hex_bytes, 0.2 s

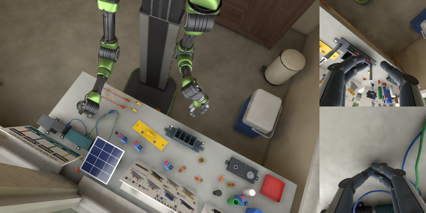R -355 1399 466, -1 100 -2, 86 0 -51, 0, tips 0 -4 144, 12 4 146, -12 4 146. L 323 1234 438, 8 97 -25, 98 -3 17, 34, tips 0 26 146, 12 -25 147, -12 -25 147. Base. Camera 2175, 7 93 35, 100 -8 0

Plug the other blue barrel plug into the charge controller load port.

7FD8207B6806803839FFF8007C780F80082E80A80083780C800800800800800800BA3800800800800800800800800800800800800
